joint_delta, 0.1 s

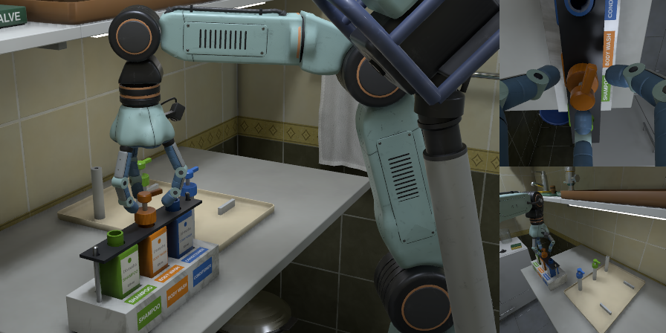R joints -6 -6 79 -2 93 -117, 417 33 1030, -1 0 -100, -54 84 0, 47, tips 0 -32 146, 27 16 147, -27 16 146. Torso joints 21. Base. Camera 207 1044 1428, 5 -95 -32, -100 -5 0

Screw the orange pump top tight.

R501496529500474450501t500500500i500500500m500499500 B500500500
